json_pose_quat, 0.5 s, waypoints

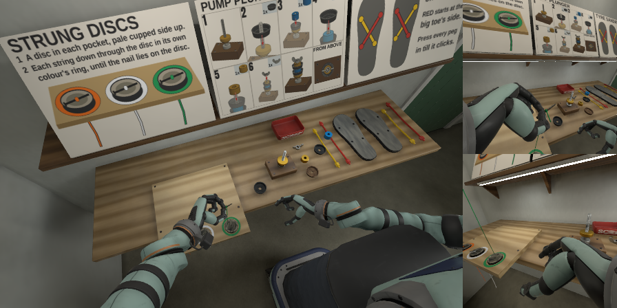R 320 160 63, -5 76 -65, 100 7 0, 39, tips 13 4 105, 12 75 105, 5 37 62. L 336 346 242, 0 -77 -64, -100 0 0, 0, tips 15 -33 90, 16 -42 92, 5 -37 57. Base. Camera 142 363 802, 53 -12 -84, -30 -95 -4
{"right": {"position": [0.320, 0.160, 0.063], "rotation": [0.308, -0.620, -0.662, -0.287], "gripper": 0.039, "thumb": [0.013, 0.004, 0.105], "index": [0.012, 0.075, 0.105], "middle": [0.005, 0.037, 0.062]}, "left": {"position": [0.336, 0.346, 0.242], "rotation": [0.300, 0.641, -0.641, 0.298], "gripper": 0.000, "thumb": [0.015, -0.033, 0.090], "index": [0.016, -0.042, 0.092], "middle": [0.005, -0.037, 0.057]}, "base": [0.000, 0.000, 0.000]}

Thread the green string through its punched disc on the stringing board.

{"right": {"position": [0.319, 0.160, 0.063], "rotation": [0.307, -0.620, -0.663, -0.287], "index": [0.013, 0.075, 0.105], "middle": [0.005, 0.036, 0.062]}, "left": {"thumb": [0.015, -0.035, 0.089], "index": [0.016, -0.040, 0.091], "middle": [0.005, -0.037, 0.056]}}
